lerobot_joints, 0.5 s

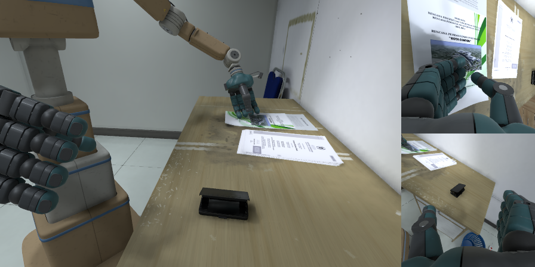R joints 13 9 87 65 -64 6, 594 -75 195, 48 76 -44, 87 -37 32, 156, tips 0 -96 181, 43 93 184, 14 93 184, -14 93 184, -43 93 184. L joints -11 57 53 110 -47 73, 358 693 44, 57 -17 -80, 55 -65 53, 11, tips 0 21 180, 43 -17 183, 14 -17 183, -14 -17 183, -43 -17 183. Torso joints 625. Camera 935 -125 345, -68 62 -39, 67 74 1
{"right_j1.pos": 13.5, "right_j2.pos": 9.5, "right_j3.pos": 87.4, "right_j4.pos": 64.5, "right_j5.pos": -63.5, "right_j6.pos": 6.0, "right_grip.pos": 100, "right_thumb_x.pos": 0.0, "right_thumb_y.pos": -95.8, "right_thumb_z.pos": 180.6, "right_index_x.pos": 42.7, "right_index_y.pos": 92.8, "right_index_z.pos": 183.7, "right_middle_x.pos": 14.2, "right_middle_y.pos": 92.8, "right_middle_z.pos": 183.7, "right_ring_x.pos": -14.2, "right_ring_y.pos": 92.8, "right_ring_z.pos": 183.7, "right_little_x.pos": -42.7, "right_little_y.pos": 92.8, "right_little_z.pos": 183.7, "left_j1.pos": -10.6, "left_j2.pos": 56.7, "left_j3.pos": 53.1, "left_j4.pos": 110.0, "left_j5.pos": -47.0, "left_j6.pos": 72.9, "left_grip.pos": 7, "left_thumb_x.pos": 0.0, "left_thumb_y.pos": 20.6, "left_thumb_z.pos": 180.0, "left_index_x.pos": 42.7, "left_index_y.pos": -16.5, "left_index_z.pos": 183.4, "left_middle_x.pos": 14.2, "left_middle_y.pos": -16.5, "left_middle_z.pos": 183.4, "left_ring_x.pos": -14.2, "left_ring_y.pos": -16.5, "left_ring_z.pos": 183.4, "left_little_x.pos": -42.7, "left_little_y.pos": -16.5, "left_little_z.pos": 183.4, "t1.pos": 624.5}

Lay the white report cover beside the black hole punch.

{"right_j1.pos": 13.4, "right_j2.pos": 9.5, "right_j3.pos": 87.4, "right_j4.pos": 64.6, "right_j5.pos": -63.5, "right_j6.pos": 6.0, "right_grip.pos": 100, "right_thumb_x.pos": 0.0, "right_thumb_y.pos": -95.8, "right_thumb_z.pos": 180.6, "right_index_x.pos": 42.7, "right_index_y.pos": 92.8, "right_index_z.pos": 183.7, "right_middle_x.pos": 14.2, "right_middle_y.pos": 92.8, "right_middle_z.pos": 183.7, "right_ring_x.pos": -14.2, "right_ring_y.pos": 92.8, "right_ring_z.pos": 183.7, "right_little_x.pos": -42.7, "right_little_y.pos": 92.8, "right_little_z.pos": 183.7, "left_j1.pos": -11.3, "left_j2.pos": 55.0, "left_j3.pos": 44.5, "left_j4.pos": 121.9, "left_j5.pos": -61.0, "left_j6.pos": 66.5, "left_grip.pos": 8, "left_thumb_x.pos": 0.0, "left_thumb_y.pos": 20.8, "left_thumb_z.pos": 180.0, "left_index_x.pos": 42.7, "left_index_y.pos": -17.0, "left_index_z.pos": 183.4, "left_middle_x.pos": 14.2, "left_middle_y.pos": -17.0, "left_middle_z.pos": 183.4, "left_ring_x.pos": -14.2, "left_ring_y.pos": -17.0, "left_ring_z.pos": 183.4, "left_little_x.pos": -42.7, "left_little_y.pos": -18.5, "left_little_z.pos": 185.4, "t1.pos": 624.5}
